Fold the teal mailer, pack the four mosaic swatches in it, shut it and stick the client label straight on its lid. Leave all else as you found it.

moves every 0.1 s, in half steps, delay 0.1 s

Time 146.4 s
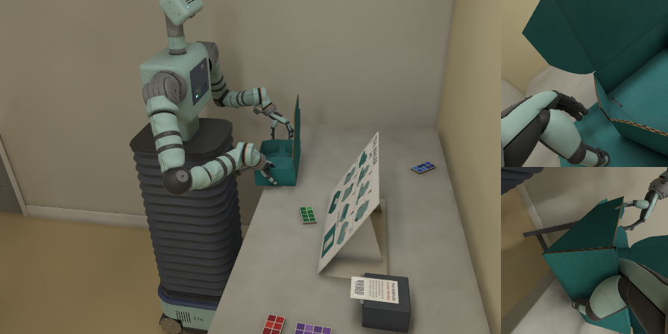C530 R513731614548586481531504595004t512531603i518547603m503549604e434686549 L522722687496597478402500519060t513497605i518424606m503424605e455698758

L493512444t500502500
L493506442t500504500i500496500m500497500
L491502443t500507500i500493500m501493500
L490500447t501504500i500495499m501496500
L493500452t501508499i500491498m500493500
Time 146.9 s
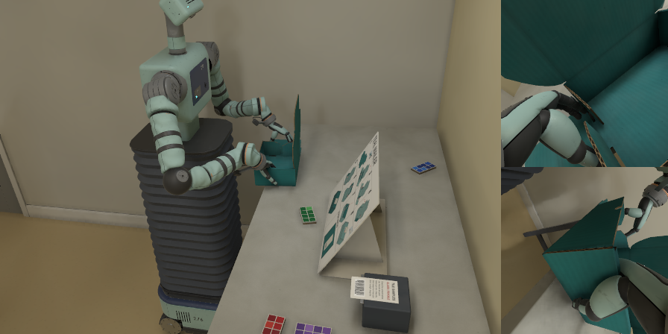C530 R513731614548586481531504595004t512531603i518547603m503549604e434686549 L520727672496597478402500519070t512502605i518419606m503420605e456704744

L496500458t502506498
L497500462t502509497i501491497m500494500
L498498466t503508498i501494498
L499498480
L497498495
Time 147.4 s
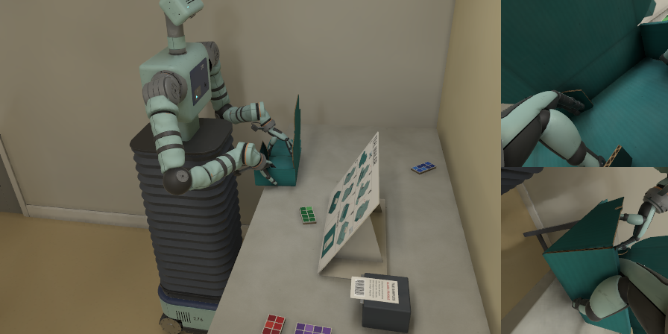C530 R513731614548586481531504595004t512531603i518547603m503549604e434686549 L519727660496597478402500519080t512512602i518410604m503411606e458707733

L491496498
L485496497t501500499i500499499
hold
L497496505t500496502i500504502m500502500
L503490524t499492503i500505502
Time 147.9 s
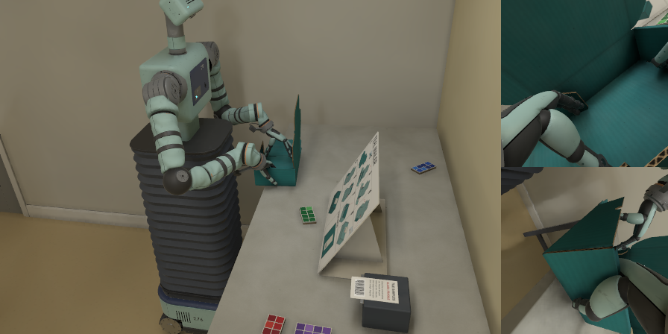C530 R513731614548586481531504595004t512531603i518547603m503549604e434686549 L518727659496597478402501519080t514514602i518409604m504411606e457707733

L510484543t499480505i500512503m500508500e504492536
L513478555t500470503i499519503m500512500e504488544
L512474561t501470501i499519502m500512500e500488545
L511470565t501478498i500514500m500508500e499486548
L507466568501500498500t501487497i500509499m500506500e498482554
